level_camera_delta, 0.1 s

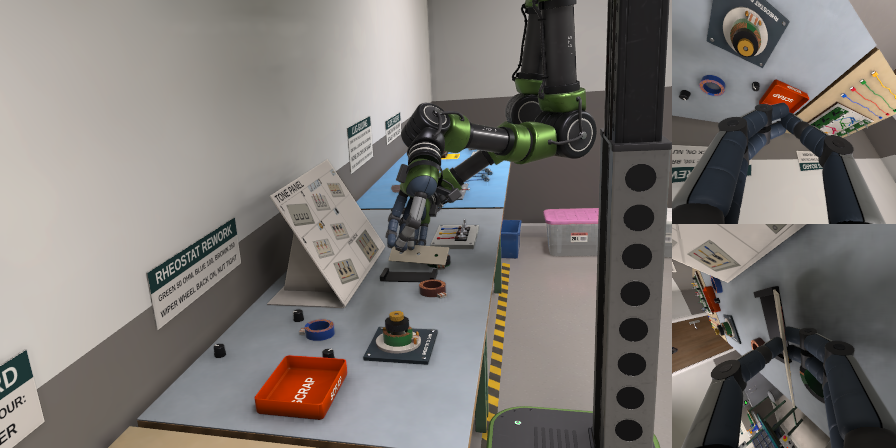R 155 521 1538, -31 64 -70, 26 77 59, 0, tips 0 -8 144, 12 7 146, -12 8 146. L 83 343 1048, -41 87 -29, 23 -20 -95, 0, tips 0 5 145, 12 -3 146, -12 -4 146. Base. Camera 572, -2 28 96, 100 9 0

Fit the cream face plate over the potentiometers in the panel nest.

R501494497507499502500t500511495i500491496m500491496 L500500500t500498499i500502499m500501499 B500500500
